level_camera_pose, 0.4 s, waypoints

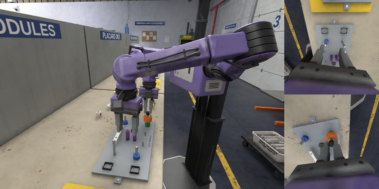R 36 343 675, -2 99 -15, 99 0 -14, 17. L -47 293 431, 0 100 0, -94 0 33, 48. Base. Camera 1307, 1 35 94, 100 -2 0
R509586419498599485599500486017 L488573358500600500406500533048 B500500500

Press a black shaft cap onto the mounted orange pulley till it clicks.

R509590419498599485599500486001
